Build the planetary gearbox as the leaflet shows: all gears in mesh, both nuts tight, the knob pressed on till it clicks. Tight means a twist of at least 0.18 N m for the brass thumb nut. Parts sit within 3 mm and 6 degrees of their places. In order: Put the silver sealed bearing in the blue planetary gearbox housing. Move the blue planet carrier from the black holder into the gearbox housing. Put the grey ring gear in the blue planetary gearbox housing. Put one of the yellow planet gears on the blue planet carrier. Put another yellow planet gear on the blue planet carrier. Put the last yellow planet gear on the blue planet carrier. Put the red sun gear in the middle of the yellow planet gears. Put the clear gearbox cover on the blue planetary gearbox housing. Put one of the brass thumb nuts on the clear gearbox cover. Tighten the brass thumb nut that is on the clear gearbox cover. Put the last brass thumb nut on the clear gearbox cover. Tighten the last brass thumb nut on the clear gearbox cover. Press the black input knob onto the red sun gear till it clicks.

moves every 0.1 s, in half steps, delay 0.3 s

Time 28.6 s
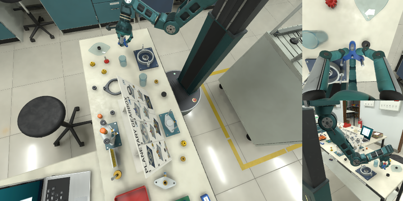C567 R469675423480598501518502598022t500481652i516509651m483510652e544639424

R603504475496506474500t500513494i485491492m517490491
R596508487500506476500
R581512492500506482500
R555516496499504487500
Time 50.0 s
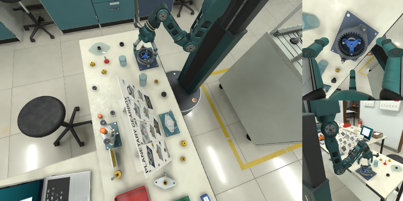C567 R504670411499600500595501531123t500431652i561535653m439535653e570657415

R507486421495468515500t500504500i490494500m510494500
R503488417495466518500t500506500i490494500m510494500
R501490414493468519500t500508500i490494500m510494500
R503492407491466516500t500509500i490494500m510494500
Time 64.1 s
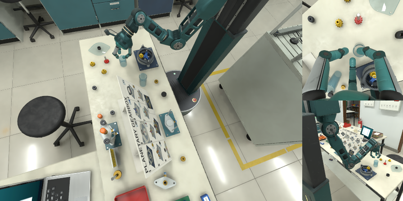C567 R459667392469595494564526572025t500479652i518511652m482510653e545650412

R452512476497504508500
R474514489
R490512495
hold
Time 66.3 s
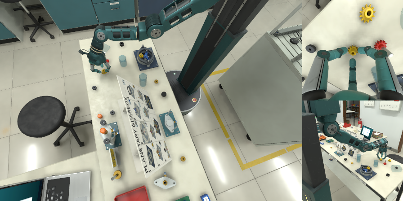C567 R434688382500600500572500569032t500476652i521512652m479512653e512622404

hold
Rt500503500i498499500m503498500
Rt500508500i494496500m508496500
Rt500512500i490494500m510494500
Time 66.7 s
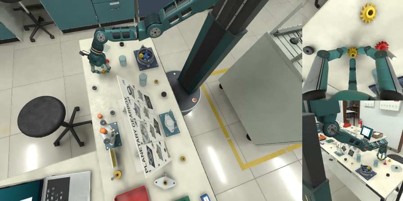C567 R434689382500600500572500569032t500476652i521512652m479512653e512622404

Rt500505500i491495500m505497500
Rt500505500i496498500m505497499
Rt500502499i498499499m503498498
Rt500507497i493496496m509495495
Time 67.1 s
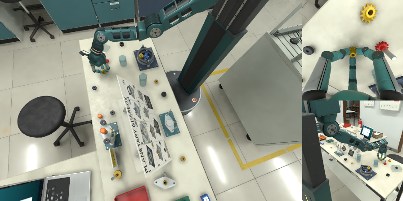C567 R434689382500600500572500569014t500485653i514508653m487508653e512622404

Rt500510494i487492492m514492492
R500498500t500508496i489494494m511494494
R500490500
R500478500
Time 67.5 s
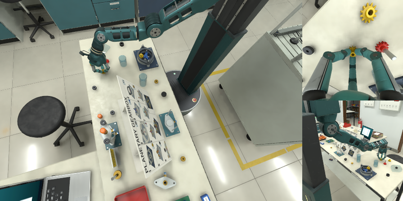C567 R434689382500600500572500569011t500487652i513507652m488507652e512622404

R503460500498500507500
R507442502498498513500m510495495
R519432507496498520500t500508496i489494494m511494494
R531426510496498525500t500509496i488493493m512494494
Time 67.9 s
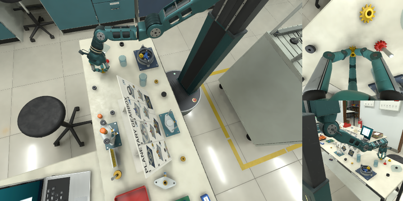C567 R434684382498600499572502569011t500487652i513507652m488507652e513624404

R550434517496496528500t500510495i486492492m514493492
R569444524494496529500t500511495m514492492
R588464529496496528500m514493492
R600482531497496521500m514493492
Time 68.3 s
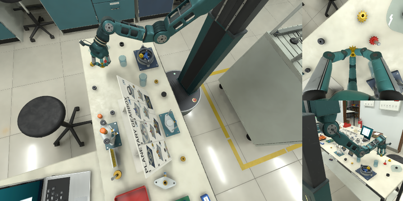C567 R440670384481598496569516570011t500487652i513507652m489507652e525637407

R604494533499496511500
R604500533503496503500
R603502534503496495500
R603502534503496489500
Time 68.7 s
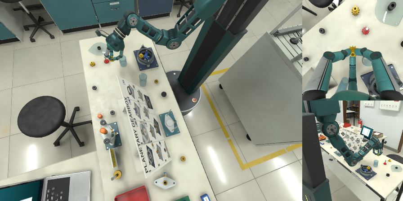C567 R459664391465593493564529571010t500487652i513507652m489506652e546650412

R600502534505498482500
R600502534507498472500t500511494m514493492
R599504533508498466500m514493492
R596510532506500465500m514493492
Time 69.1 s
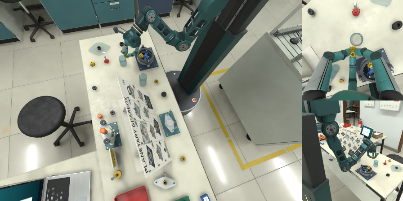C567 R480664398471595495563524574010t500487652i513507652m489506652e560655414

R586518530505502469500m514494492
R569526524503502476500m514494492
R547530514501500483500m514494492
R525528507502500490500t500509496i488493493m512495494
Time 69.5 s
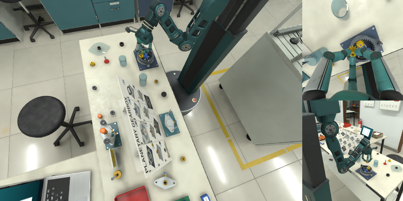C567 R500666405491600499567507574010t500487652i513507652m489506652e564656415

R508520503t500507497i490494495m510497496
R500510500500500497500m510497496
Rm510497495
Rm511496495
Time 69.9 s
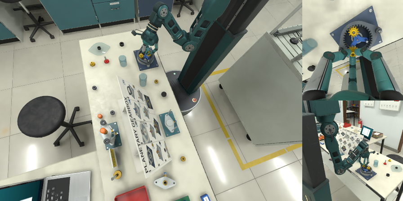C567 R507672407499600500567500574011t500487652i513507652m489507652e570657415

Rm511497495
Rm510497495
Rm510497495
Rm510497495
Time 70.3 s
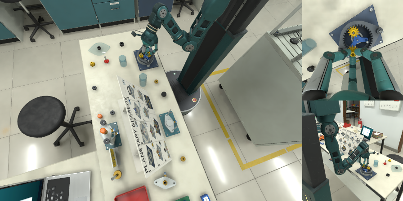C567 R507672407500600500567500574011t500487652i513507652m489507652e569657415

Rm510497495
R501502499i490494494m510497495
R503504497501496501500t501508496m510497495
R504510496t501508496m510497495
R503514497t501508496m510497495
R501516501t501508496m510497495
R499518501t501508496m510497495
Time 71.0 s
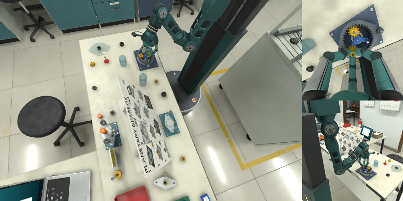C567 R508673406500600500566500575011t500487652i513507652m489507652e571657415

R500518500t501508496m510497495
R500518500t501508496i490494494m510497495
R500516500t501508496m510497495
R500516500t501508496i490493494m510497495
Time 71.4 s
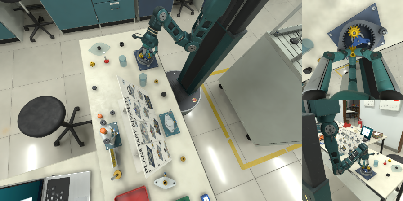C567 R508677406500600500566500575011t500487652i513507652m489507652e573657415

R500514500t501508496m510497495
Rt501508496m510497495
Rt501508496m510497495
Rt501508496m510498495
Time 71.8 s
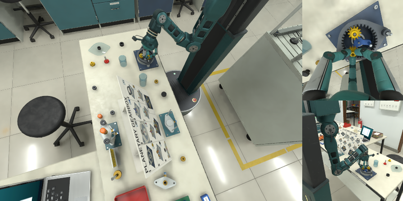C567 R508680406500600500566500575011t500487652i513507652m489507652e575657415

Rt501508496m510498495
Rt500504498i495497497m505499498
R500498500t500499500i499500500m500500501
R500496500i501500500m499500500
Rt500499500i501501500m499501500
R500498500t500498500i502501500m498501500
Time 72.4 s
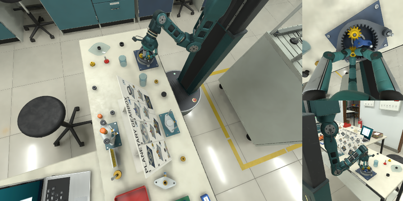C567 R508680406500600500566500575012t500486652i513508652m488507653e576657415

R500498500t500497500i502501500m498501500
R500492500t500495500i504502500m495503500
R500486500
R494476500499500501500t500497500i502501500
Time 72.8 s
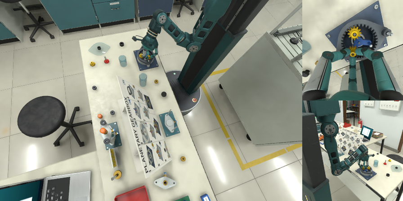C567 R508680406499600500566500575017t500483652i515509652m486508653e575657415

R483462499500500506500
R456456499499502514500
R426462499496504522500
R404472500496508528500
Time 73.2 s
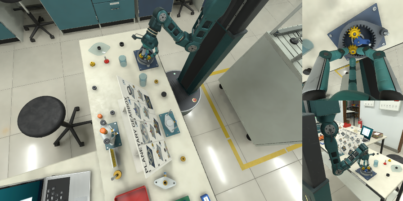C567 R506675406498600500566502575025t500479652i518510652m482511653e572657415

R392478499497508530500
R388482498497508527500
R388484498496508522500
R387484499498506515500
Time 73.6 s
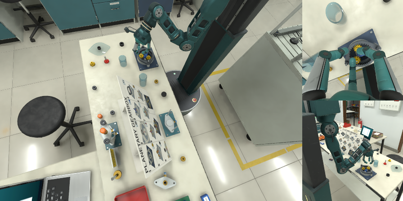C567 R488668406480598498568515572025t500479652i518510652m482511653e562656416

R387482499499506511500
R385482498500506508500
R385484498497506508500
R395484500498506510500
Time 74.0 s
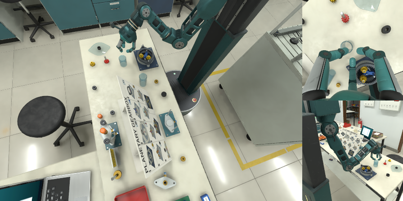C567 R464664406469595498569524568025t500479652i518510652m482511653e548651416

R411486499498504510500
R432490499500502508500
R456494499500502506500
R477496499
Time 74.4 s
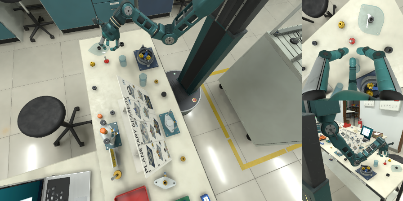C567 R442661405464593497570529565025t500479652i518510652m482511653e533643416

R492498500
hold
hold
R500500500
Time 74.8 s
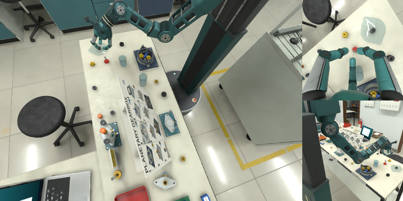C567 R436660405462592498570530565025t500479652i518510652m482511653e529641416

B505500500
B517500500
B531500500
R493506495500500500500 B539500501
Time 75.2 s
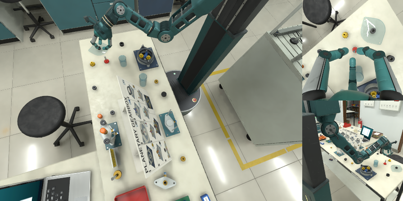C567 R435660405462592498570531565025t500479652i518510652m482511653e529641416

B536500501
B523500500
hold
hold
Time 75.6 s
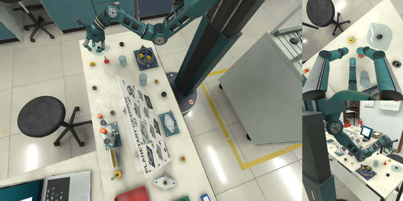C567 R423661397462592497570531565025t500479652i518510652m482511653e518641409

hold
hold
hold
hold
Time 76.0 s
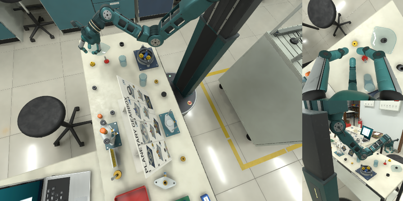C567 R423659397461592497570531565025t500479652i518510652m482511653e516641408

hold
hold
R505496503t500497500i503502500m497502500
R504498502500500503500
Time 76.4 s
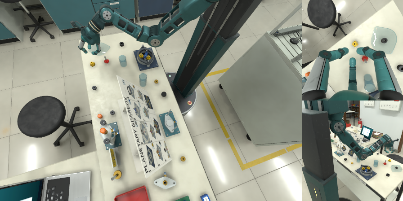C567 R421661396462592497570531565025t500479652i518510652m482511653e516641408

R501500501m498501500
hold
hold
hold
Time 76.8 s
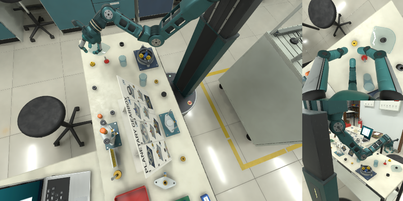C567 R422660397460592497569532565031t500476652i521512652m479512653e517642408

R500502500
R500512500e500510500
R500528500e500526500
R500540500e500540500
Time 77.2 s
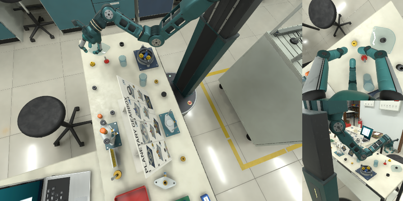C567 R422660397460592497569532565032t500476652i521512652m479512653e517642408

R500542500e499544499
R500536500e497540500
R500520500e497524500
hold
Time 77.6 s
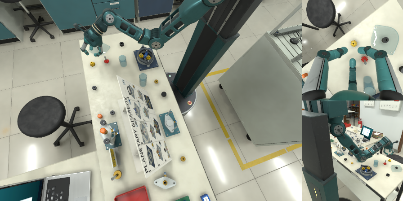C567 R422667397460592497569532565032t500476652i521512652m479512653e517649408

hold
hold
hold
hold
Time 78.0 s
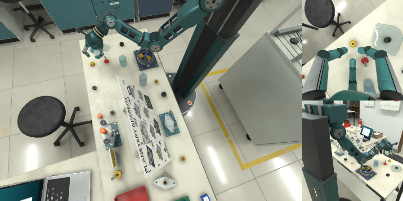C567 R422670397460592497569532565032t500476652i521512652m479512653e517652408

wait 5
R496504498500500497500
R492512500502500493500
R486518499501500486500
R482524498501500480500
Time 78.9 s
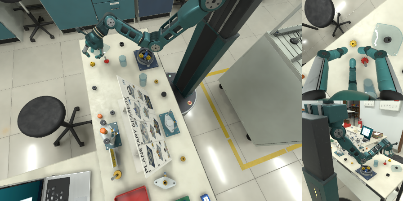C567 R422670397461592497570531565032t500476652i521512652m479512653e516651408

R476528497501500475500
R476532497502500469500
R475534499500500467500
R475536499502500469500
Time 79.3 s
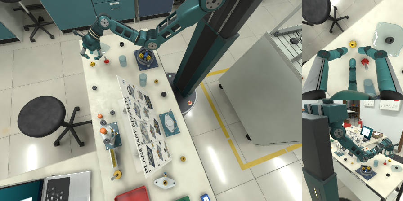C567 R419675397474596498573521565032t500476652i521512652m479512653e509646407

R480540499501500475500
R489542499502500482500
R497536500500500492500
R500524500
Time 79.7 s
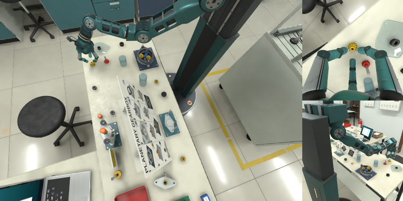C567 R414683397496600499576504565032t500476652i521512652m479512653e496631407

R501514501
hold
R500502500500500500500
hold
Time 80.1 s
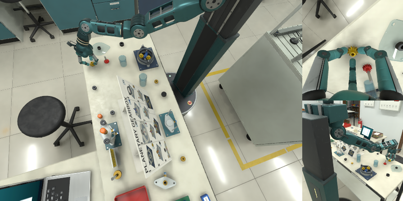C567 R414689397500600500576500565032t500476652i521512652m479512653e493627407

hold
Rt500503500i498499500m503498500
Rt500508500i493496500m508496500
Rt500512500i490494500m510494500
Rt500505500i491495500m505497500
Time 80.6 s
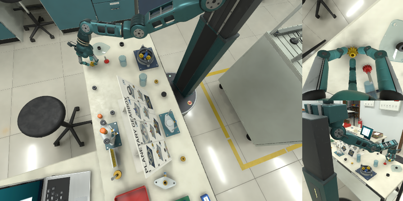C567 R414689397500600500576500565032t500476652i521512652m479512653e493627407

Rt500505500i496497500m505497499
Rt500503499i498499499m504498498
Rt500507497i493496496m510494495
Rt500510494i488493492m514492492
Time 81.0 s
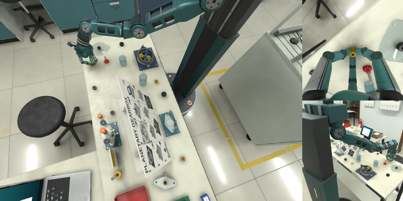C567 R414689397500600500576500565014t500485653i513508653m487508653e493627407

R500498500i487493492m514492492
R500490500
R501478501m514492492
R504458504501500507500t500510495
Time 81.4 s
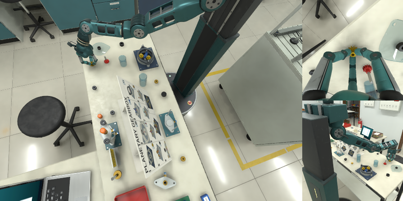C567 R414689397500600500576500565011t500487652i512507652m488507653e493627407

R512444513501500516500i487493492m514492491
R528444529500504521500i486492492m515491491
R543452545499506525500
R557466559500508527500
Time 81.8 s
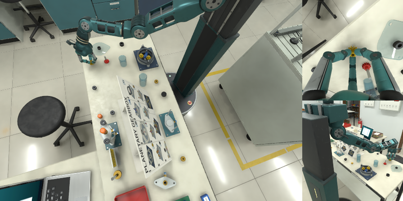C567 R414683397496600500576503565010t500487652i512507652m488507652e497632408

R570482569501510528500
R582496571502510523500
R591500563502508514500
R599502545501506504500
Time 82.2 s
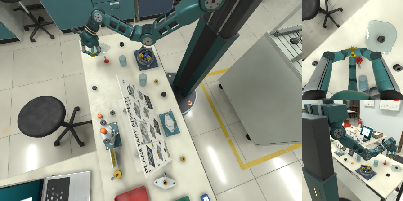C567 R423673407477597500577518562010t500487652i512507652m488507652e513649412

R606502526502504496500
R609506508502500496500
R606510496
R594524491501496499500
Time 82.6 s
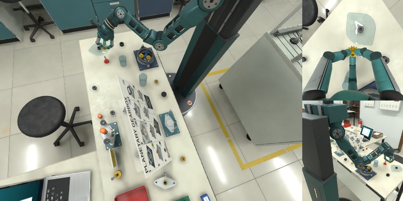C567 R442673419468595503578525557010t500487652i512507652m488507652e530659415

R573536491501496501500
R546542494
R523536498
R506522500500500500500
